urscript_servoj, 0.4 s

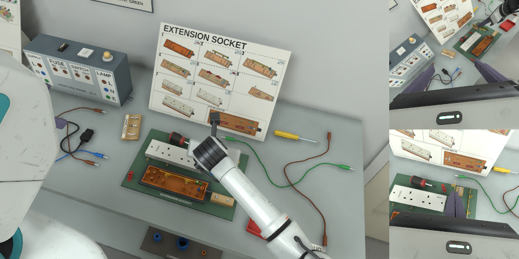R joints 67 47 -69 113 -133 78 55, 569 -187 66, 59 7 -81, 12 -99 0, 0. L joints 63 61 -21 133 -88 97 26, 413 204 265, 52 -39 -76, -61 -80 0, 128. Torso joints 337. Camera 51 -293 821, 59 21 -78, 36 -93 3
servoj([1.1628, 0.8261, -1.1963, 1.9680, -2.3150, 1.3619, 0.9659]) # right
rq_move(254) # right
servoj([1.1078, 1.0607, -0.3608, 2.3135, -1.5357, 1.6883, 0.4560]) # left
rq_move(0) # left
set_torso([0.337])

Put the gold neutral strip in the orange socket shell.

servoj([1.1603, 0.9463, -1.1644, 2.0276, -2.0692, 1.1790, 0.5391]) # right
rq_move(255) # right
